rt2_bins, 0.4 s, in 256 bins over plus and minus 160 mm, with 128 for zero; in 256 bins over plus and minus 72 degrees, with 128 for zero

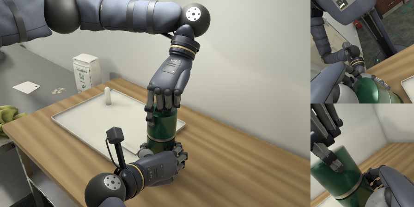R 510 19 104, 55 74 -39, 81 -58 4, 65, tips 21 9 125, 23 89 125, 5 88 125, -12 84 121, -28 84 109. L 512 22 210, 1 0 -100, 93 36 1, 57, tips 15 5 125, 15 -90 125, 6 -44 64, -10 -43 56, -22 -42 51. Base. Camera 207 -353 533, 52 68 -52, 80 -60 2

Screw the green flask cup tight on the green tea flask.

0 128 128 128 128 128 128 123 128 128 128 128 128 128 128 128 128 128 128 128 128 128 128 130 127 129 129 128 202 92 127 124 128 128 128 128 128 128 132 128 129 134 128 130 134 128 128 128
